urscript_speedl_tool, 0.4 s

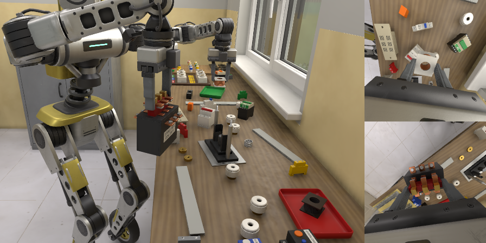R -48 214 638, 0 100 0, 35 0 94, 80. L 167 304 1199, 0 100 1, 100 0 1, 47. Base. Camera 502, 1 39 92, 100 -3 0

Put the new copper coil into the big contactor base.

speedl(in_tool([0.000, 0.000, 0.000, 0.00, 0.00, 0.00]), a=5) # right
rq_move(94) # right
speedl(in_tool([-0.242, -0.017, -0.031, -0.01, -0.01, -0.16]), a=5) # left
rq_move(161) # left
set_base([0.000, 0.000, 0.000])
